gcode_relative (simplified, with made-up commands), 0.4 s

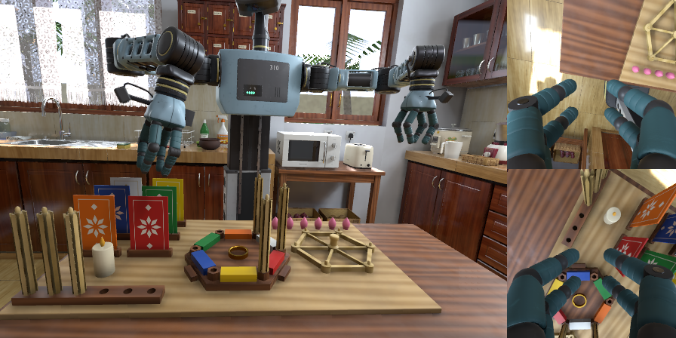R 546 -331 248, 7 -25 -97, -94 -34 2, 26, tips 19 -21 131, 19 21 131, -19 21 131, -19 -21 131. L 445 372 304, 0 0 -100, 0 -100 0, 32, tips 19 24 131, 19 -24 131, -19 -24 131, -19 24 131. Base. Camera 1060 -259 347, -95 24 -20, 23 97 4

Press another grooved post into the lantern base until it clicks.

T1 G91 G1 X30.9 Y-75.4 Z-19.1 A0.2 B-0.2 C0.0 S25.0
T2 G91 G1 X0.1 Y-0.3 Z0.1 A0.0 B0.0 C0.0 S32.5
